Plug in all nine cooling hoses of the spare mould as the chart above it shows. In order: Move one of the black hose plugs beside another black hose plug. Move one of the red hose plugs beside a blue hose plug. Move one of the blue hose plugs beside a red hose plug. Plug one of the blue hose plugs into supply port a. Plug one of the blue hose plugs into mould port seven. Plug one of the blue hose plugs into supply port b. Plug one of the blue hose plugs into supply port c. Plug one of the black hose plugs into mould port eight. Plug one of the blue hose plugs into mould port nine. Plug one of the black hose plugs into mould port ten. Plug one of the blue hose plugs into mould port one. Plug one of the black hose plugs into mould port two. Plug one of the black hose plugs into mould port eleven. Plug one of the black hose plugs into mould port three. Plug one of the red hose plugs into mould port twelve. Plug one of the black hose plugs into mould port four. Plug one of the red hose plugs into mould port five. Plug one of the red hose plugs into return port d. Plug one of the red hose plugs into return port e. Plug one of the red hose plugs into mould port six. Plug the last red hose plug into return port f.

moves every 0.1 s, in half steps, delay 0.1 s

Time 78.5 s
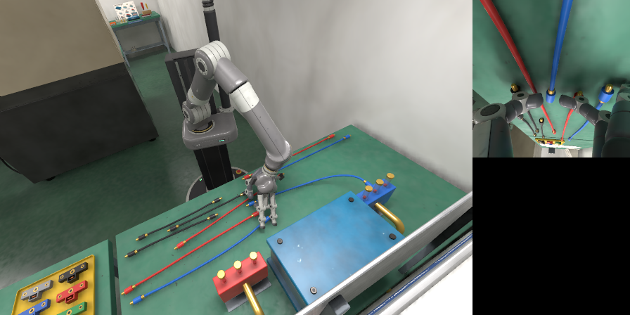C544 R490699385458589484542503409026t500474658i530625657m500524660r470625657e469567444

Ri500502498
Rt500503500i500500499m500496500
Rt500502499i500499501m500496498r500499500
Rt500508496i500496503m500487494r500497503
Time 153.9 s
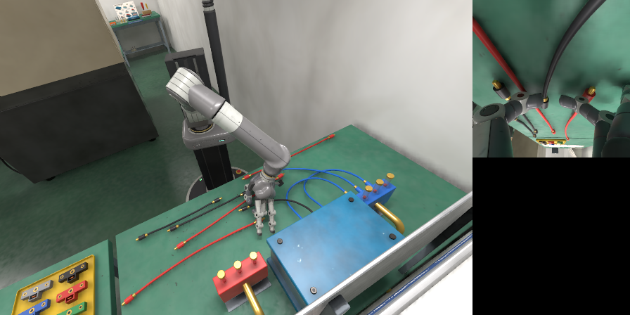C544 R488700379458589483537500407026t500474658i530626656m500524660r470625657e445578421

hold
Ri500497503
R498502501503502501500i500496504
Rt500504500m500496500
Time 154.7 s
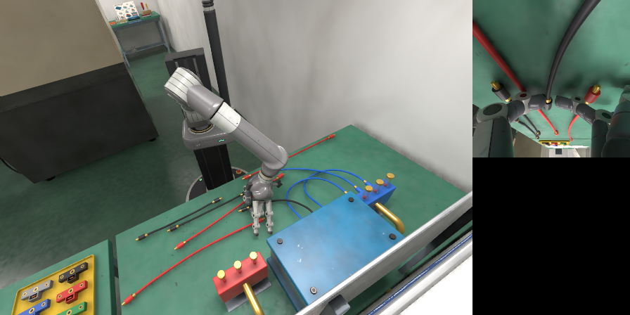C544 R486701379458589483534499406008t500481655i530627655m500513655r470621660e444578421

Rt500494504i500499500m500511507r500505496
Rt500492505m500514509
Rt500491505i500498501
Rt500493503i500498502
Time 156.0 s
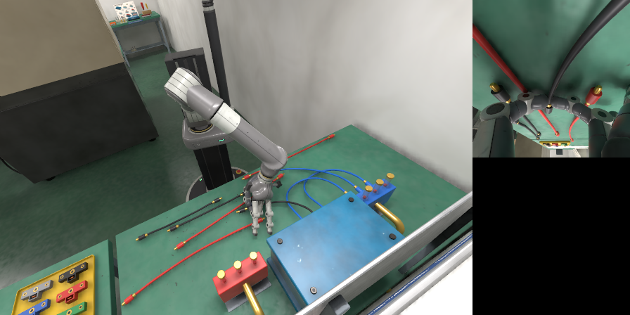C544 R486702379458589483534498406002t500484656i530628653m500509655r470619661e444578421

Rt500516492i500491508m500480488r500492506
Rt500517491i500490509m500479487r500492505
Rt500518490i500491508m500478486r500492505
Rt500518489m500477485r500492505
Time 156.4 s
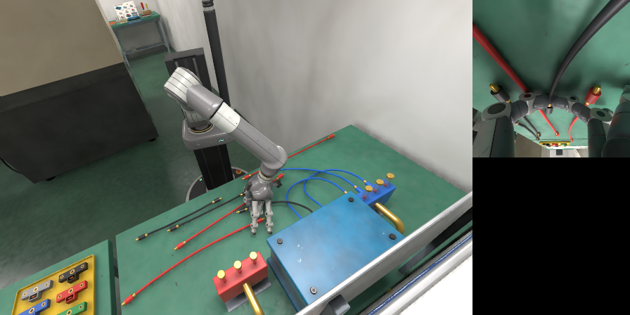C544 R486701379459589482534497406000t500485657i530627655m500509657r470609669e444578421

Rt500518489i500491508r500492505
Rt500518489m500476484r500492505
Rm500475484r500494503
Rt500519488
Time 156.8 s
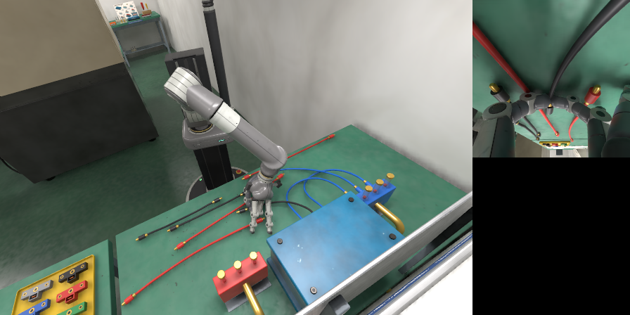C544 R487701379459589482534497406000t500486658i530627655m500509658r470600674e444578421

Rm500475483r500498501
Rm500474482r500497501
Rt500518488i500493506m500476484r500499500
Rt500510493i500494505m500487491r500510495
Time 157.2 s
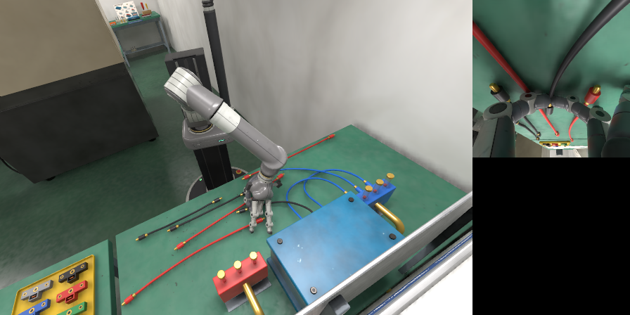C544 R487701379459589482534497406000t500486658i530627655m500509659r470596676e444578421

Rt500498498i500497503m500502499r500520489
Rt500492499i500498502m500511501r500519489
Rt500491500i500497503m500512502r500514490
Rt500490501m500510502
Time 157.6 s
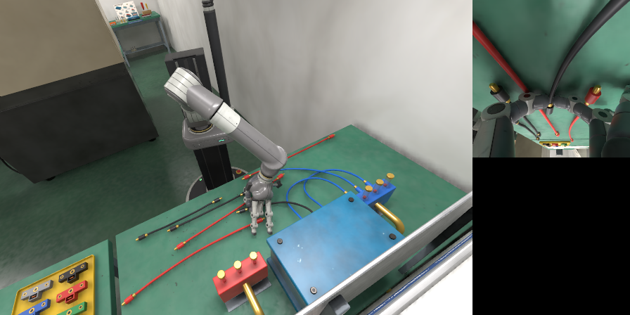C544 R486702379459589483534497406008t500483656i530628654m500515659r470615665e444578421

Rt500492501i500496504m500504501r500505496
Rt500494501m500500501r500505496
R498504501t500492501m500503500r500505496
R498488501t500492502i500495504r500505496e501504497
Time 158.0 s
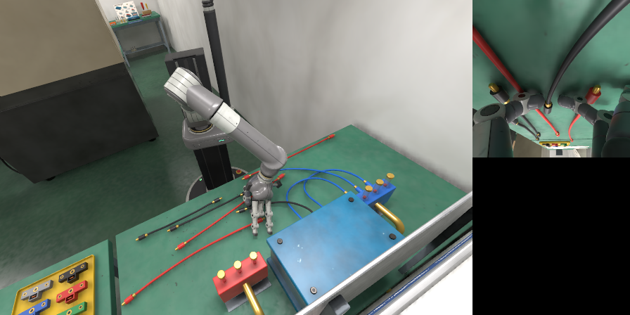C544 R486701379459589482534497406022t500476657i530627655m500521660r470620661e444578421

R498472501e497494505
R499458503t500500501m500501500e496482514
R499456504t500503500i500501499r500502498e495478518
R499466504t500504500i500502498e497484516
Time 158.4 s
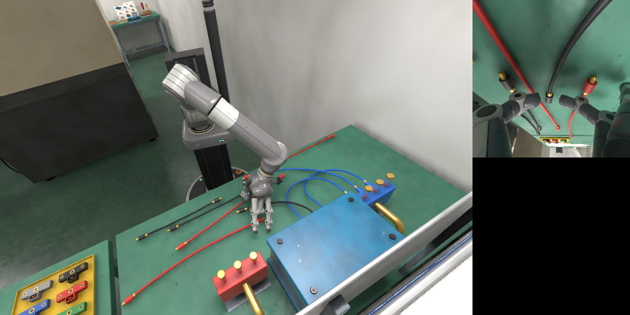C544 R486696380458589484534499406031t500470658i530622659m500524660r470623659e443575423

R499480504e497490509
R499488504t500502500r500503497
R499494503
Ri500501500
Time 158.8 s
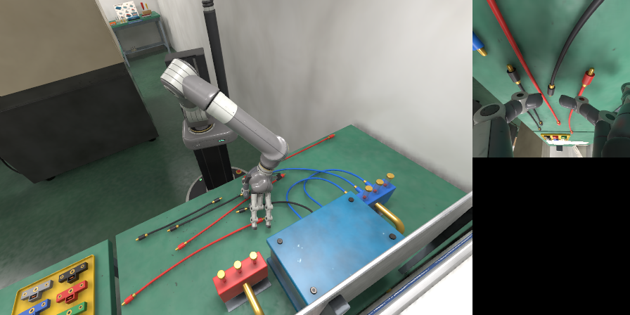C544 R486690381457589485534500406027t500474658i530624657m500524660r470623659e442572426

hold
hold
R487516492500502500500
R474532483
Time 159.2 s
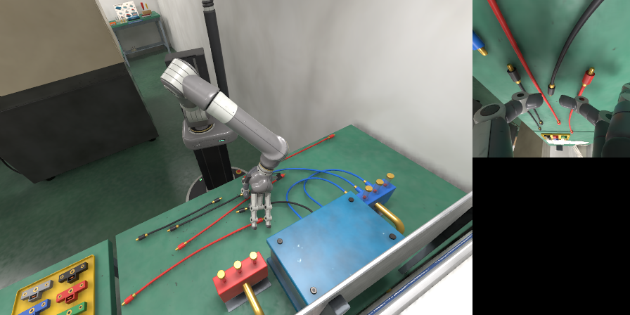C544 R486690380457589485534500406027t500474658i530625657m500524660r470622659e442572426

R473540481500502500500
R483538486
R493532490500502500500
R497524490
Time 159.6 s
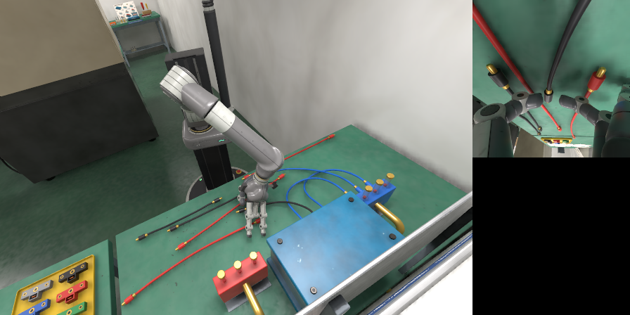C544 R481699377457589486532501405027t500474658i530625657m500524660r470622659e441576422

R498514494i500499501
Ri500498501
Rt500502499m500497499r500502498
Rt500507497i500496504m500488495r500499500
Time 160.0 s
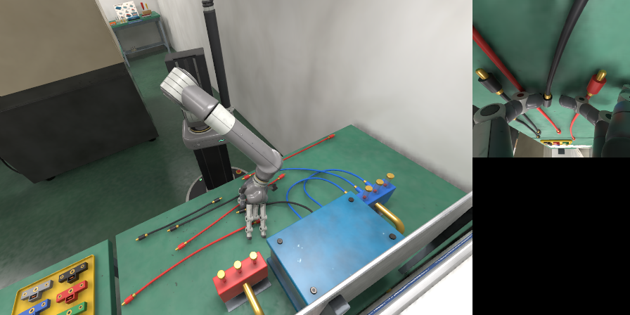C544 R481701376458589484532498405027t500474658i530626656m500524660r470622659e441577421

Rt500514493i500494505m500479489r500496503
Rt500518490i500491508m500474484r500494505
Rt500514493i500489509m500482490r500494504
R496506501t500499501i500505496m500507505r500511491
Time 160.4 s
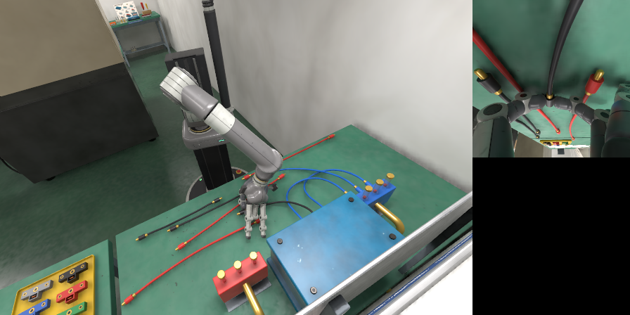C544 R481700375458589483532497405011t500479657i530623659m500513655r470614666e441577421

R496510501t500502498i500500499m500500503r500510492
R496516501t500507496i500496503m500494500r500507494
R498516501i500491507m500490496r500498501
Rt500507497i500492507m500489495r500496503
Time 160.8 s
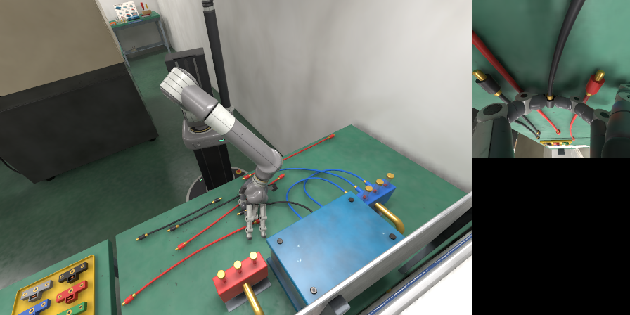C544 R481701375459589483532497405011t500480656i530624657m500515658r470620661e441577421

Rt500508497m500488495r500493505
Ri500492506m500487494r500493505
Rt500509497r500494504
Rt500509496i500492507m500486493r500495503
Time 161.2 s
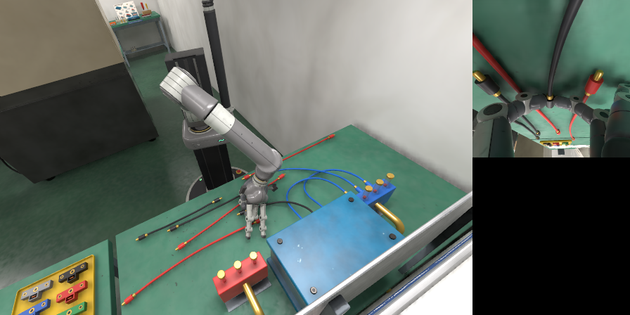C544 R481701375459589482532496405011t500480657i530623658m500514658r470613666e441577421

hold
R497502503508498506500t500510495i500492507m500485492r500496502
R499478503508496506500e497496503
R506454500505488503500t500512494i500491507m500482490r500497502
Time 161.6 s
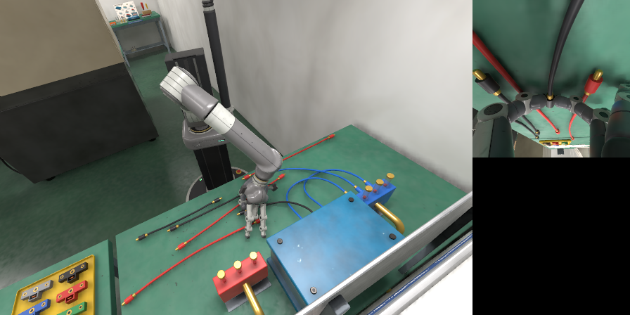C544 R481701375459589482532496405011t500480657i530623659m500514659r470608669e441577421

R519440494498474501500
R529440491493464498500t500513494m500480489r500498502
R536448489492456496500t500513493i500496503m500479487r500498501
R538456486492452494500t500514493i500494504r500497501
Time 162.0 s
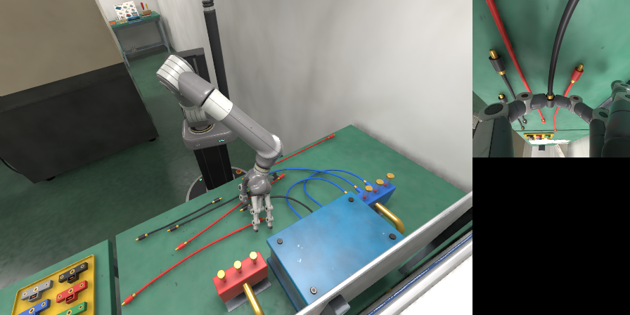C544 R486688374465589471553494415010t500481658i530613666m500514660r470605671e439570428

R538464488491452492500t500514492m500478486r500497501e472472530
R538474488493452490500
R538482486492450488500t500515491i500497502m500476484r500499501
R539490485494450487500
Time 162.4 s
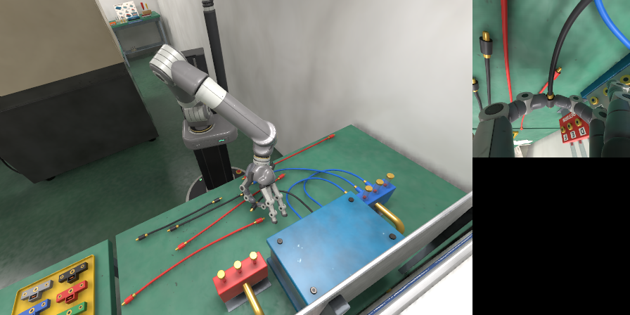C544 R494681371481588457577486438010t500481658i530608670m500514660r470602672e434564435

R539496485496450487500i500497502m500475483r500498502
R537500484496450487500
R537504484498450486500t500516490m500474482r500497501e452512486
R539508484499450484500e445524473
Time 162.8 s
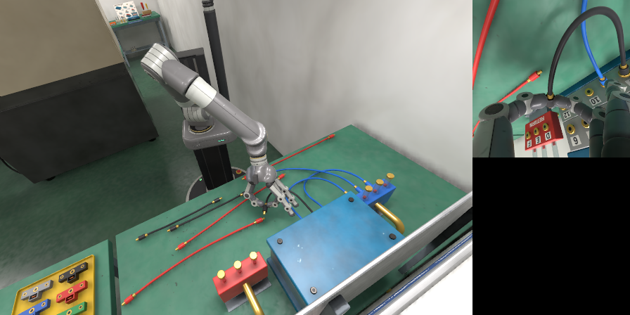C544 R505680367510587452594476477010t500481658i530605672m500514660r470601674e426562436

R536514482499452484500t500517489i500499500m500473481r500498501e444536463
R536520482501450485500t500518489i500498501m500472480r500498501
R538524482504450486500
R537526478504454486500i500496502r500497501
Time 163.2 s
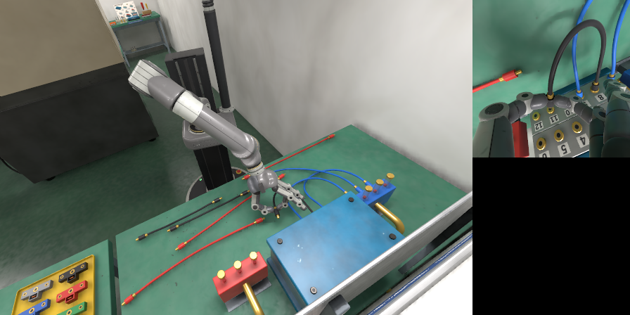C544 R513682364534585460594467509010t500481658i530603673m500514660r470598675e415570428

R536526474504460486500
R532522469503470489500
R525516465502484493500i500497501
R519510473501494497500
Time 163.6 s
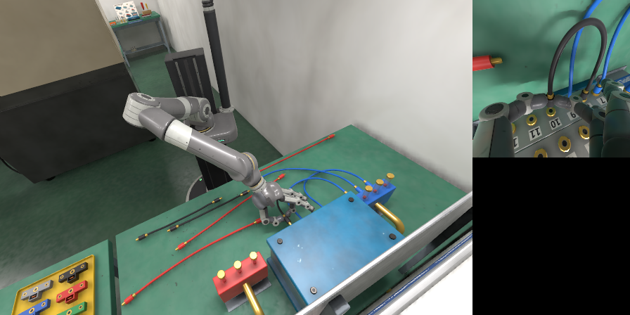C544 R522688358552582476583458536010t500481658i530600674m500514660r470595676e404590414

R510504486i500497501
R503502495i500497501
R499500498497500499500
hold
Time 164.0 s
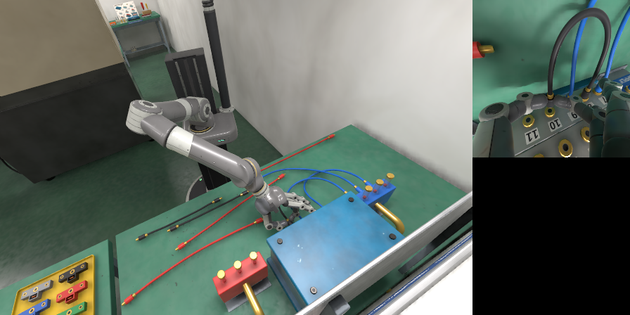C544 R524689355552582477583458538010t500481658i530596676m500514660r470595676e405595411

hold
hold
R503494489505500503500
R505492477510498505500
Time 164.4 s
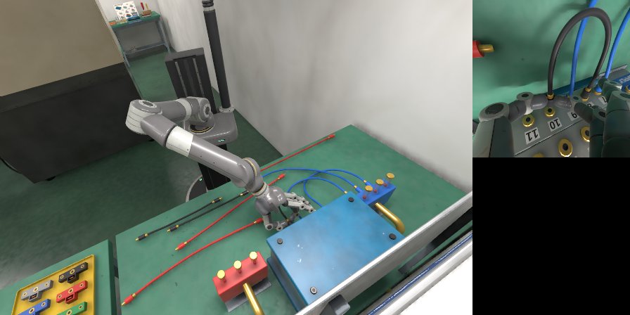C544 R524689354552582477582458538010t500481658i530595676m500514660r470595676e405595411

R507498477508490504500
R507504481503484501500
R505502484499484498500
R503500489499486498500
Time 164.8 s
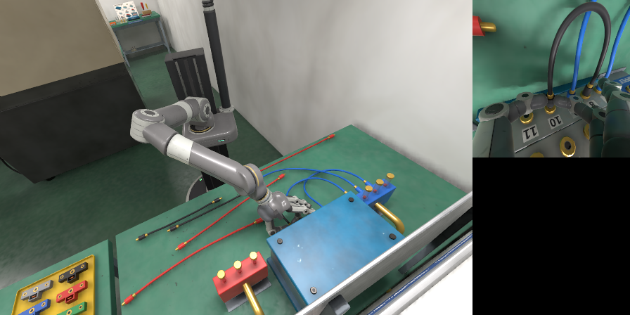C544 R525689350552584485580458543010t500481658i530595676m500514660r470595676e406602407

R502498493500492500500
hold
hold
R505500496500496500500
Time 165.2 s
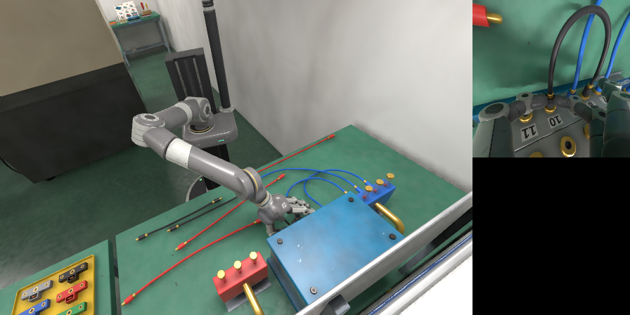C544 R525689349553584488578458547010t500481658i530595676m500514660r470595676e406605405

R506500494502494499500
R508498493503492501500
R509498495501492502500
R509498495500496500500
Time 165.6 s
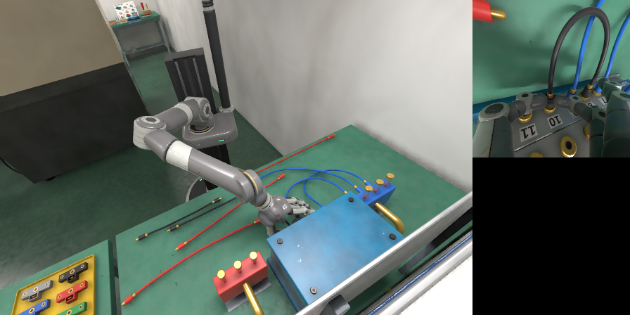C544 R526689349553584491576458549010t500481658i530595676m500514660r470595676e407607404

R509498495
hold
hold
R506498498
R505498503498498501500t500514491m500478486
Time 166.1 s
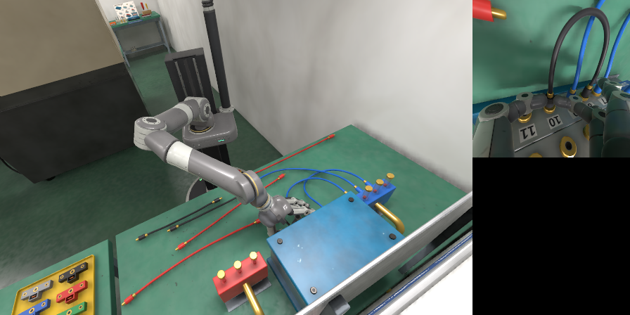C544 R526689349553585492575457550010t500481659i530595676m500514660r470595676e407608404

R503498503t500505497m500492496
Rt500499500m500501500
Rt500498500m500502500
Rt500497500m500504500
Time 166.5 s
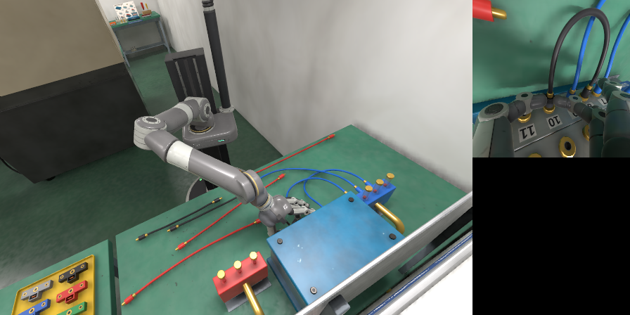C544 R526689349553585492575458550010t500480659i530595676m500513660r470595676e407608404

Rt500495500m500505500
Rt500496499i500514493m500505500r500514493
Rt500499499i500520489r500520489
Ri500520488r500520488
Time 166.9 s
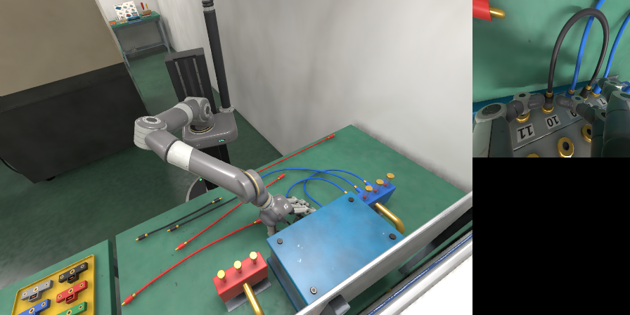C544 R526689349553585492575458551019t500476659i530598675m500518660r470598675e407608404

R500500500i500516489m500501500r500515489
Rt500501500i500511491r500511491
Ri500507494
hold
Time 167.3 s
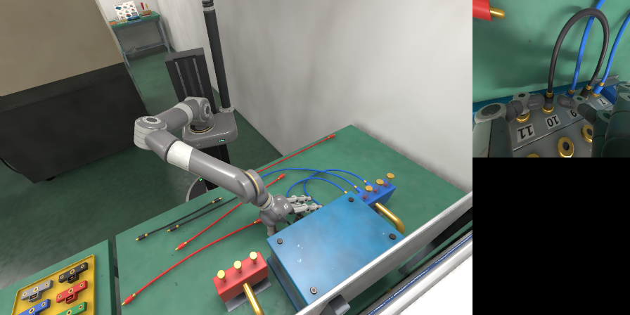C544 R526689349553585492575458551021t500476658i530620661m500520660r470620661e407608404

Ri500502498r500502498
hold
R500500500499502498500i500501499m500501500r500501499
R497504503492512496500e484488509
R496508508485522492500
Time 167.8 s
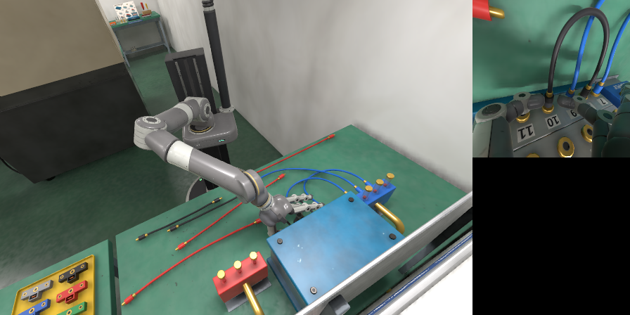C544 R526689349553584492575458550021t500477658i530624657m500520660r470624657e407608404

R497508511482526491500
R497508511482524491500e517424533
R499504509489514493500e523438526
R499500504e512470513
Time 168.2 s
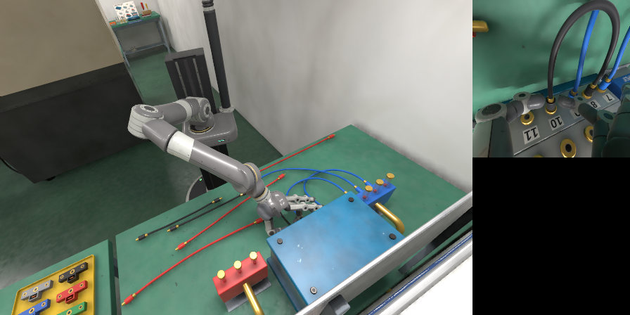C544 R526690350555580475581458542021t500477658i530624657m500521660r470624657e407596410

R498500501499502498500e503492503
Rt500502500m500498500e501498502
Rt500505500m500495500
Rm500495500
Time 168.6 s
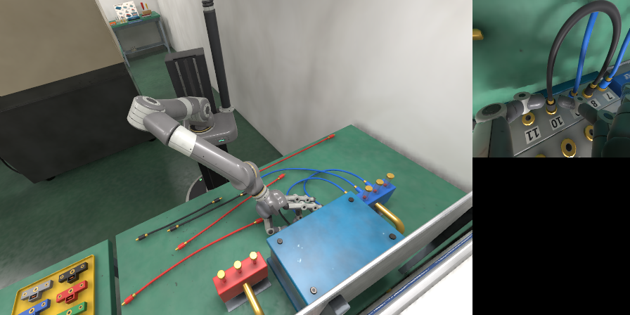C544 R525691351556577470581457540021t500477658i530624657m500521660r470624657e408592411

Rt500504500m500495500
Rt500503500m500495500
Rt500503500m500495500
Rt500498500m500498500
